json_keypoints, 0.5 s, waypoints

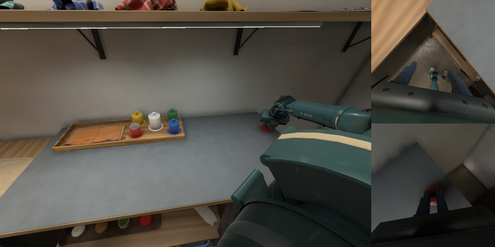R 264 -790 32, 26 -47 -84, -86 -51 1, 15. L 417 239 139, 14 0 -99, 0 -100 0, 80. Base. Head -42 36. Camera 94 -58 486, 60 -54 -59, -67 -74 0
{"right": {"points": [232.0, -733.3, 133.4, 279.0, -780.5, 32.1, 248.5, -798.5, 32.5]}, "left": {"points": [400.3, 239.2, 257.4, 417.4, 189.5, 138.6, 417.0, 289.1, 138.6]}, "base": [0.0, 0.0, 0.000], "head": [-0.732, 0.627]}

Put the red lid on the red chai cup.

{"right": {"points": [233.3, -731.8, 154.3, 277.7, -780.6, 53.1, 252.6, -795.4, 53.4]}}
